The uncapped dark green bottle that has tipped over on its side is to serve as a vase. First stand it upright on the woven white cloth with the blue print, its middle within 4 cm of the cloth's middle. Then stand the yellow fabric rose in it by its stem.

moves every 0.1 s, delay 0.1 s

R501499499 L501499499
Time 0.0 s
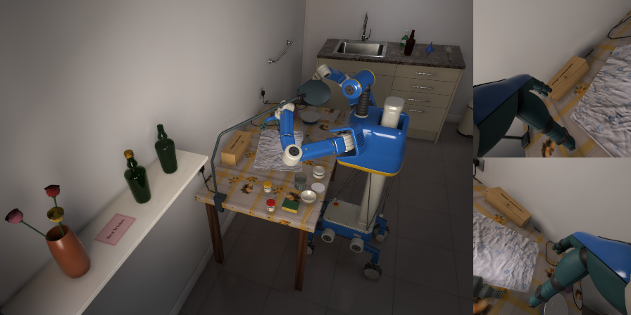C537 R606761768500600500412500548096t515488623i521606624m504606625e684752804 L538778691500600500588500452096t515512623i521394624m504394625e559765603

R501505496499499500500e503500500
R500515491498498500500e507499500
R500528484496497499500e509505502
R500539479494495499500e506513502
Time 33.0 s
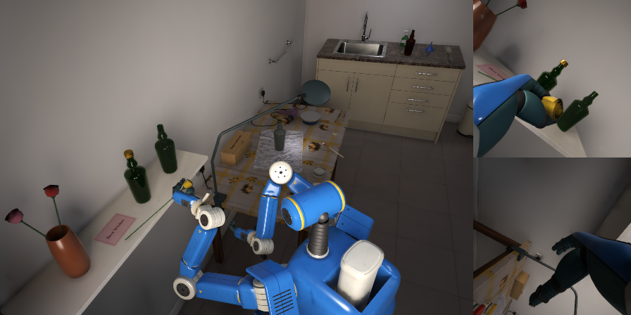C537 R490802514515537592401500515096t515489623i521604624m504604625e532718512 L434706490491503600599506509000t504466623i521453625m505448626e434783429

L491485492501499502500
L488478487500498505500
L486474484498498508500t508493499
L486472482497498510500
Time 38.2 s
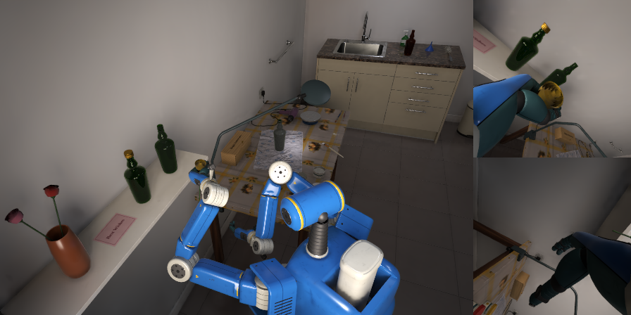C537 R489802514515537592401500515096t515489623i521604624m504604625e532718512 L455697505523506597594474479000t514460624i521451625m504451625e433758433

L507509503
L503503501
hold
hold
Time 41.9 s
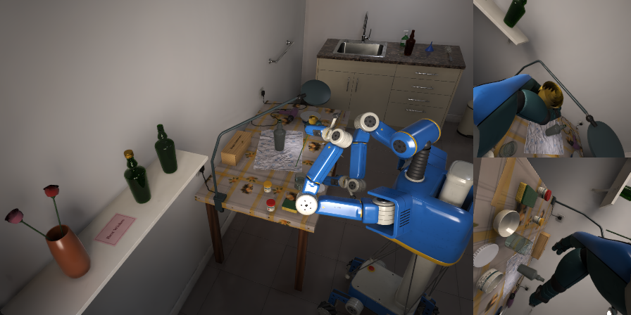C537 R611802601503536593400500503096t515489623i521604624m504604625e653718603 L580701588512506599596474490000t514460624i521451625m504451625e565762513

B489426508
B490427508
B490429508
B490431508
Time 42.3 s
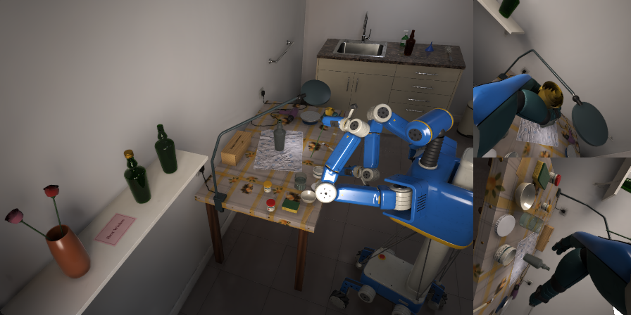C537 R633802619501536593400500501096t515489623i521604624m504604625e676718623 L603701605509506599596474493000t514460624i521451625m504451625e590762530

B490432507
B490435507
B491437507
B491440507
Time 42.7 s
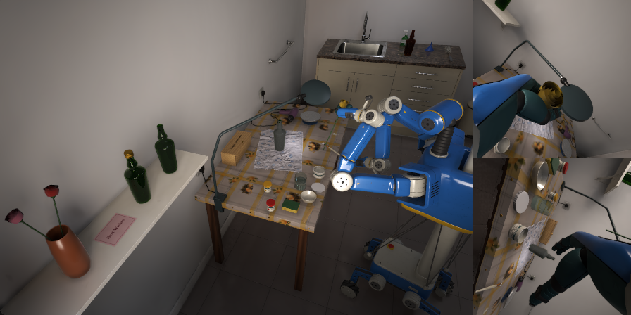C537 R654802637499537593400500499096t515489623i521604624m504604625e696718641 L623701623507506600596474495000t514460624i521451625m504451625e612762547

B492443506
B492445506
B492449506
B492452505
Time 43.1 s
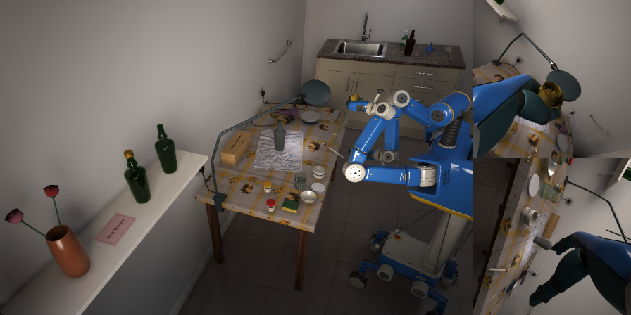C537 R671802653497537593400500497096t515489623i521604624m504604625e713718658 L641701638505506600596474497000t514460624i521451625m504451625e631762562

B493455505
B494459504
B495463504
B495467504
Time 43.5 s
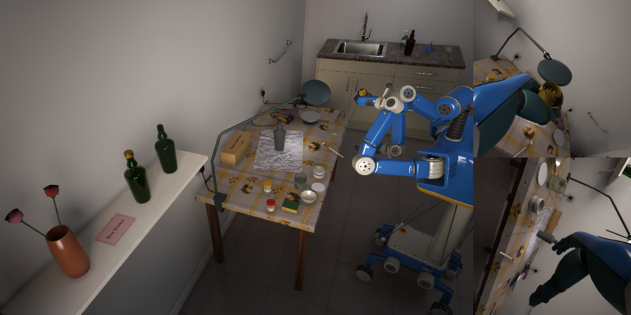C537 R685802665496537593400500495096t515489623i521604624m504604625e726718671 L655701650504506600596474498000t514460624i521451625m504451625e645762573

B496470503
B496475503
B497479502
B497483502
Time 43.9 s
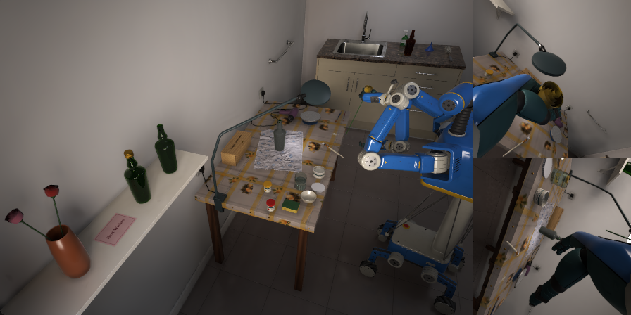C537 R693802673495537593400500494096t515489623i521604624m504604625e735718679 L663701658502507600596474499000t514460624i521451625m504451625e655762581

B498487501
B499491501
hold
B501497501
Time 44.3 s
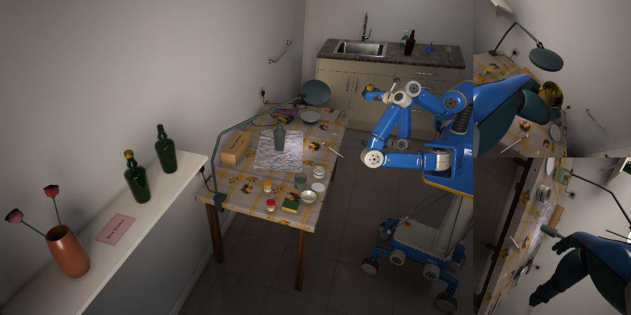C537 R697802677494537593400500494096t515489623i521604624m504604625e738718683 L667701662502507600596474500000t514460624i521451625m504451625e659762585

B506495501
B512489503
B519483504
B525477505
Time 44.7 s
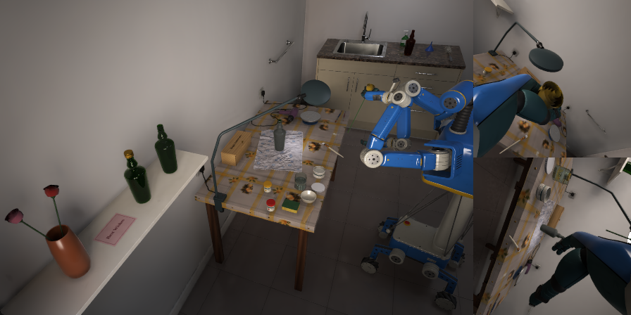C537 R696802679494536593400500493096t515489623i521604624m504604625e738718687 L666701662502506600596474500000t514460624i521451625m504451625e659762588

B531472507
B535468508
B539465509
B543462509
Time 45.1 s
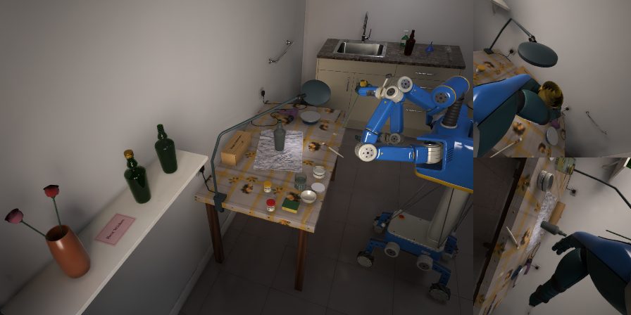C537 R691802695492537593400500491096t515489623i521604624m504604625e733718703 L662701678500506600596474502000t514460624i521451625m504451625e656762603

B548458510
B550456511
B552455511
B554453511
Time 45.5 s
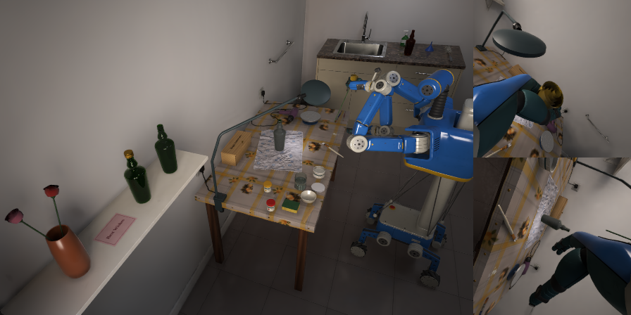C537 R683802717489536592401500488096t515489623i521604624m504604625e724718727 L654701700497506600596474505000t514460624i521451625m504451625e650762624

B553453512
B553452512
B552453511
B550455511
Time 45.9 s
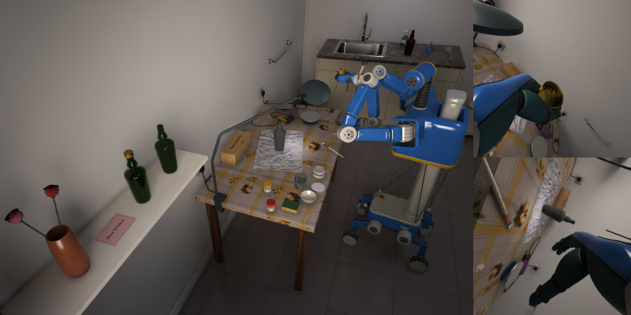C537 R672802744486537592401500485096t515489623i521604624m504604625e713718754 L644701725493506600596474508000t514460624i521451625m504451625e643762649

B548458511
B545461509
B541464508
B536468508
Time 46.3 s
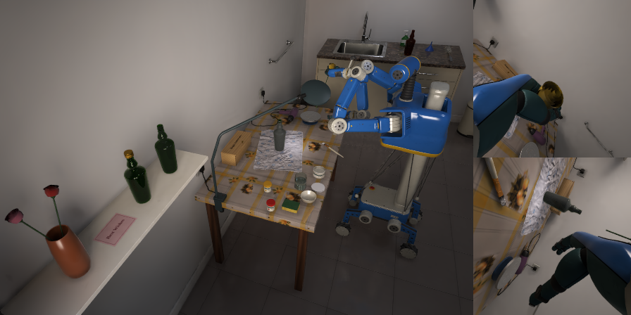C537 R662802768483537591402500482096t515489623i521604624m504604625e702718779 L634701749490507599596474511000t514460624i521451625m504451625e636762672

B531472507
B525477506
B520482504
B514488503
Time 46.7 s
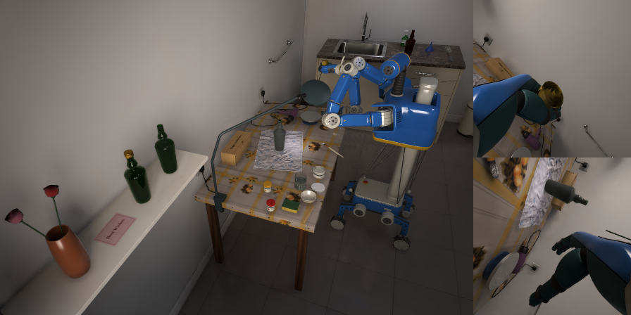C537 R654802783481537591402500480096t515489623i521604624m504604625e695718795 L627701764488507599596474513000t514460624i521451625m504451625e630762686

B508493502
hold
hold
hold
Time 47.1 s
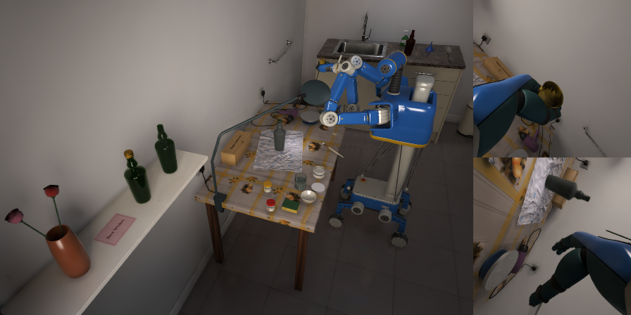C537 R652802788481537591402500479096t515489623i521604624m504604625e693718800 L625701768487507599595474514000t514460624i521451625m504451625e629762691

hold
hold
hold
hold
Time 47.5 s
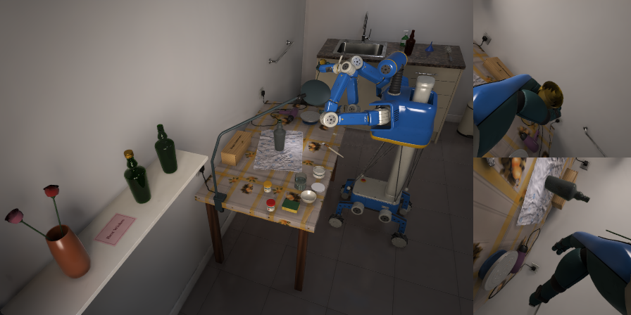C537 R652802787481536591402500479096t515489623i521604624m504604625e693718799 L625701767487506599595474514000t514460624i521451625m504451625e629762690

hold
hold
hold
L495500499500498499500
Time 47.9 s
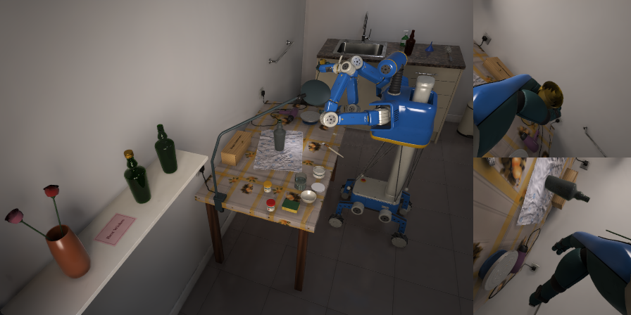C537 R652802787481536591402500479096t515489623i521604624m504604625e693718800 L625701767487506599595474514000t514460624i521451625m504451625e629762691

L487501497500495499500
L477503495500491498500
L470503493500489497500
L464505492500487496500
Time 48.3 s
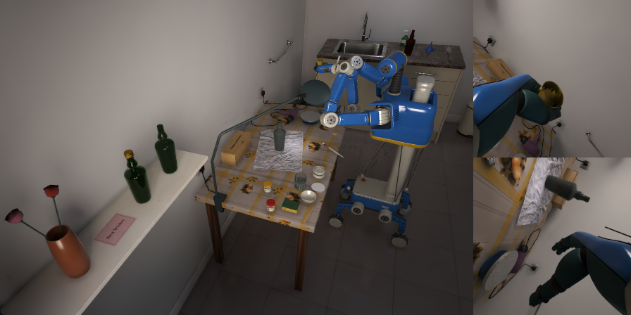C537 R652802787481537591402500479096t515489623i521604624m504604625e693718800 L619702766481507598594472520000t514460624i521451625m504451625e629763689

L460505492500486495500
L459506492500485495500
L459505492500485496500
L459505491500485496500
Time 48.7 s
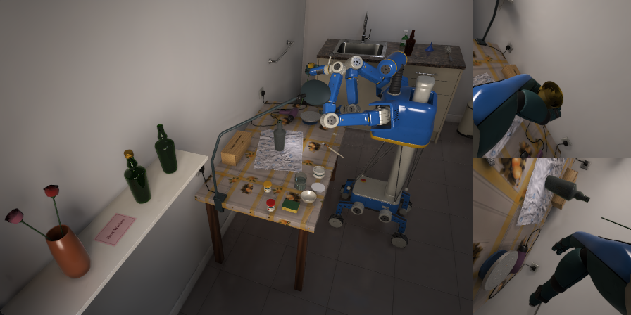C537 R652802787481537591402500479096t515489623i521604624m504604625e693718800 L600705762461509592585465540000t514460624i521451625m504451625e629763687

Re500500499 L459505491500485495500e500495498
L458505491500485495500
L458505492500486496500
L458506492500487497500
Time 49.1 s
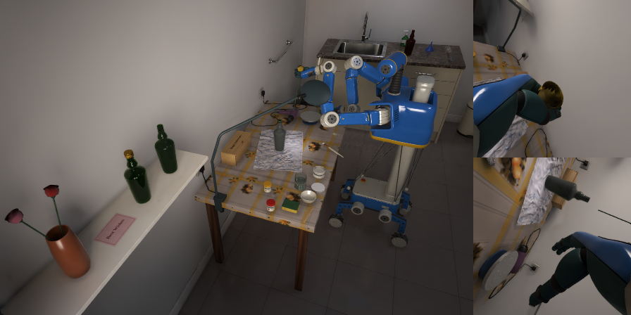C537 R652802787481536591402500479096t515489623i521604624m504604625e693718799 L583708758445512583574460555000t514460624i521451625m504451625e629761687

L458506492500488497500
L462505492500489497500
L465504493500491497500
L471504494500493498500
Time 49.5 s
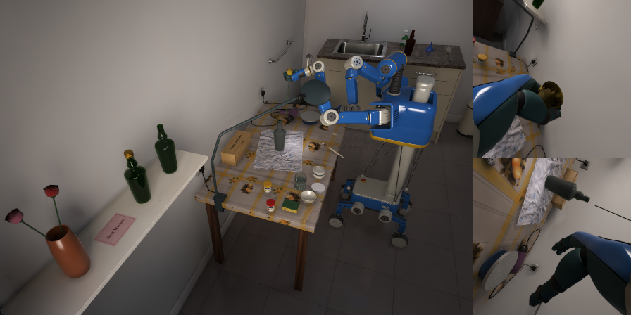C537 R652802787481537591402500479096t515489623i521604624m504604625e693718799 L564711754433515572561457566000t514460624i521451625m504451625e629759690

L476503496500495499500e500493504
L483502497500496499500
L488500497500497500500
L495499499
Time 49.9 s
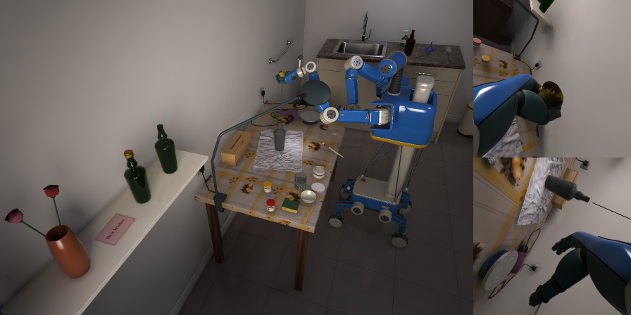C537 R652802787481537591402500479096t515489623i521604624m504604625e693718799 L553713752428517567555455571000t514460624i521451625m504451625e629756692

hold
hold
L502498500
hold
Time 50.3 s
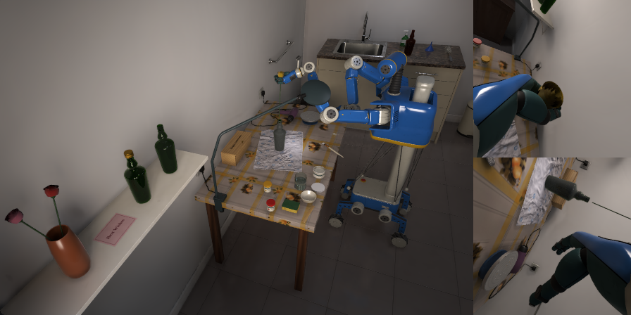C537 R652802787481537591402500479096t515489623i521604624m504604625e693718799 L551713752427517566554455572000t514460624i521451625m504451625e629756692

L502501500
L503506499
L503511499
L502513499
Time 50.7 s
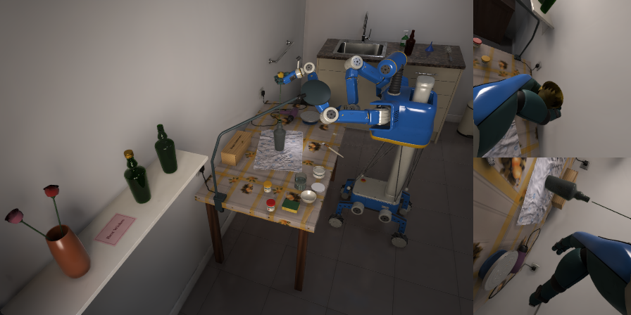C537 R652802787481537591402500479096t515489623i521604624m504604625e693718799 L551715751427517566554456571000t514460624i521451625m504451625e629757692

L502514500
L502514501
L502517501
L501523501
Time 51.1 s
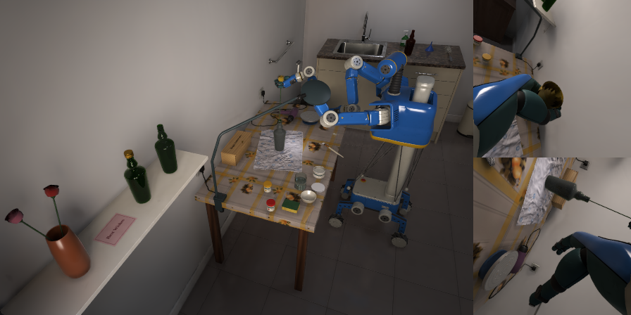C537 R652802787481537591402500479096t515489623i521604624m504604625e693718799 L551721751427517566554455571000t514460624i521451625m504451625e629763690

L501530501500500499500
L501535502e502521490
L501539502
L501540501499500500500
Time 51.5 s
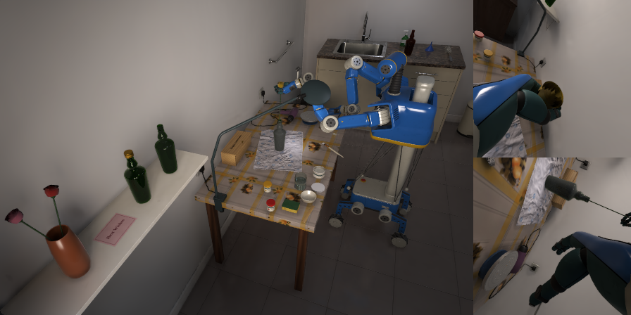C537 R652802787481537591402500479096t515489623i521604624m504604625e693718799 L551733751427517566554455571000t514460624i521451625m504451625e629771686

L502539500
L502539500
L502539501e507523489
L502539501e508522489
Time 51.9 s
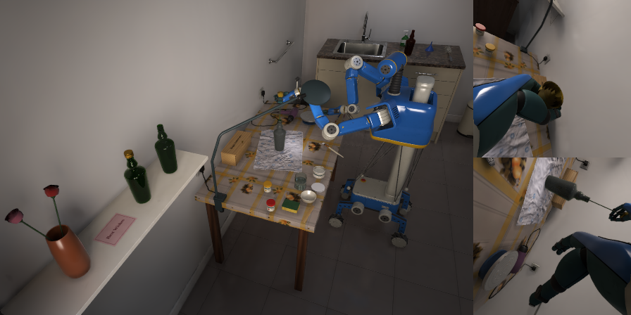C537 R652802787481537591402500479096t515489623i521604624m504604625e693718799 L551751751427518566554455572000t514460624i521451625m504451625e631782682

L502538500e508521491
L501538500e509524494
L501534501e510528500
L502529501e510526503
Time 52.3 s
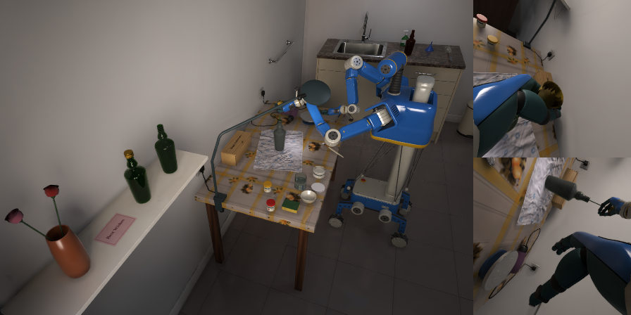C537 R652802787481537591402500479096t515489623i521604624m504604625e693718799 L551767751427518566554456572000t514460624i521451625m504451625e635791678

L502523501e509521502
L501516500e507515502
L502511500e505511503
hold
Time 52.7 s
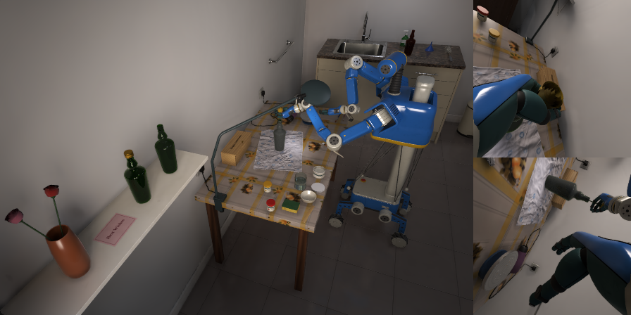C537 R652802787481537591402500479096t515489623i521604624m504604625e693718799 L551778752427518566554455572000t514460624i521451625m504451625e638800679

hold
hold
L501498501
hold
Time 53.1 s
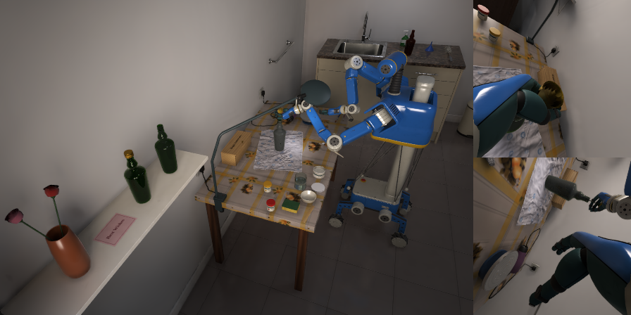C537 R652802787481537591402500479096t515489623i521604624m504604625e693717799 L551780751427518566553455572000t514460624i521451625m504451625e639801679

Lt501500500i500498500m500497501
Lt501512501i501486502m500485502
Lt501525501i500470501m500474501
Lt501529500i500469501m500473500
Li499482499
